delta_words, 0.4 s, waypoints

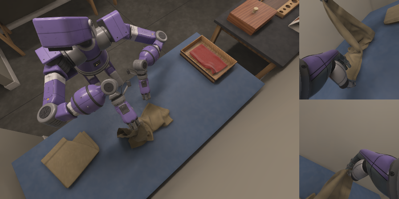R -87 714 169, 19 93 -30, 51 -36 -79, 0, tips 11 49 120, 22 55 125, 3 59 126, -12 50 122. L -67 938 427, 1 100 -4, -24 4 97, 44, tips 15 -17 125, 21 -76 125, 4 -76 125, -12 -77 122. Base. Camera 1059, -3 92 38, 100 3 0

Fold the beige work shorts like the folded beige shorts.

R right 23 down 45 near 57 tipnear 2 ccw 3 tipright 2t509525485i497479490m501487494 L left 25 down 4 near 25 tipaway 0 close 1t500499500i500500500m500501500r500500500 B500500500
